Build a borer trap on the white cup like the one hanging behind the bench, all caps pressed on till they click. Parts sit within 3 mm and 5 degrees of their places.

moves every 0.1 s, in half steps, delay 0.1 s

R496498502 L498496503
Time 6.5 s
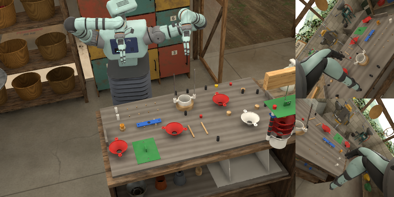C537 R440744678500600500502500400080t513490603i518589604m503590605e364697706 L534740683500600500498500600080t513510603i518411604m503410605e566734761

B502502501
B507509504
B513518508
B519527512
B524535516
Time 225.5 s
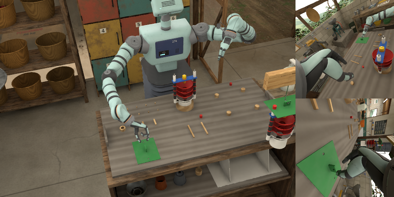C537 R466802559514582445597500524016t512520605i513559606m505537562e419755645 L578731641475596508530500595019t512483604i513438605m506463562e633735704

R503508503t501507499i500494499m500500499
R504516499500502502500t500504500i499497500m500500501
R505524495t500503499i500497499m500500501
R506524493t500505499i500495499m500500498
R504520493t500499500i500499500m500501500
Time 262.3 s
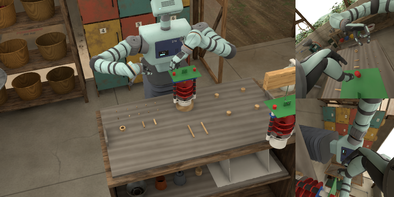C537 R480749640573563527472492596007t512525604i513553606m505536562e404735653 L516741634479597514570505572019t511484605i513440606m505463562e596740670

L599500514500480500500e570516542
L601502515500480500500t501499500
L599502516500480500500
L597502516502480500500
L598504514502480499500
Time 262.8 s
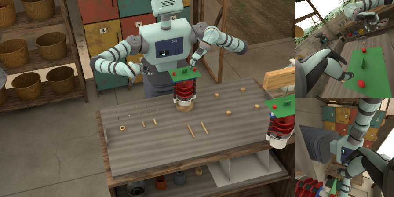C537 R480749640573563527472492596007t512525604i513553606m505536562e404735653 L543741637476597509554506584017t513482605i513440606m505463562e616742683

L598508514500480498500e554512563
L596512513500480498500e548516563
L591518514500480498500e540516562
L580520511500482500500
L566518510500486500500
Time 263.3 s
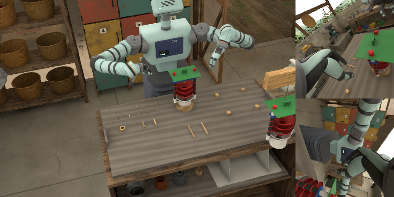C537 R480749640573563527472492596007t512525604i513553606m505536562e404735653 L569745640475597504537505593017t513482605i513440606m505463562e631745701

L546512507500490498500
L530508505500494498500
L514504503
hold
hold
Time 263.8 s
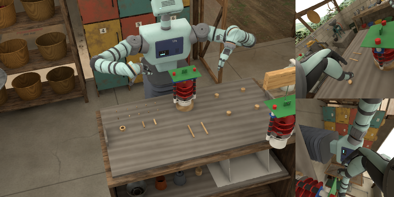C537 R480749640573563527472492596007t512525604i513553606m505536562e404735653 L579749641475597503531505595017t513482605i513440606m505463562e636747710

hold
hold
L499496504
L497496503
hold
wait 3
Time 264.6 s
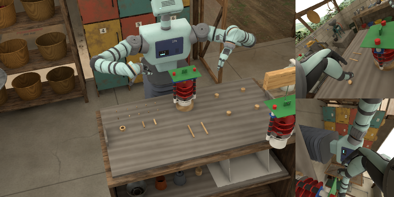C537 R480749640573563527472492596007t512525604i513553606m505536562e404735653 L578748641475597503531505595017t513482605i513440606m505463562e636747710

hold
hold
hold
hold
hold
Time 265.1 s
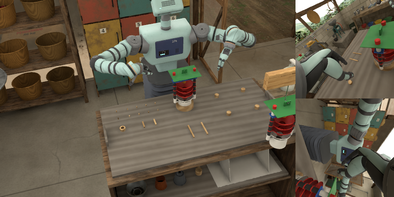C537 R480749640573563527472492596007t512525604i513553606m505536562e404735653 L578748641475597503531505595017t513482605i513440606m505463562e636747710

done
